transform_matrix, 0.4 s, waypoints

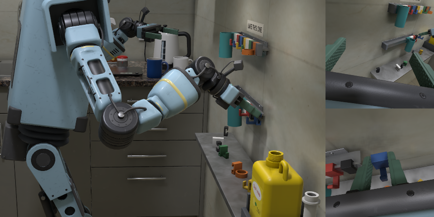R 510 -415 211, 79 -18 -58, -22 -98 1, 27. L 456 264 370, 59 -80 -7, -80 -59 -9, 110. Base. Camera -166 -1626 572, 30 92 -25, 95 -30 2
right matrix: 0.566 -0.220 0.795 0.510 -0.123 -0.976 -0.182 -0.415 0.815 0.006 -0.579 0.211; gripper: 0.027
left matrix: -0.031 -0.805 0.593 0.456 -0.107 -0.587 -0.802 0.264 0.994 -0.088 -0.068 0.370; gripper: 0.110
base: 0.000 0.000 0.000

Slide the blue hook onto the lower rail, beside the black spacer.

right matrix: 0.566 -0.220 0.794 0.515 -0.123 -0.975 -0.183 -0.399 0.815 0.006 -0.579 0.211; gripper: 0.000
left matrix: -0.030 -0.805 0.593 0.456 -0.107 -0.587 -0.802 0.264 0.994 -0.088 -0.068 0.370
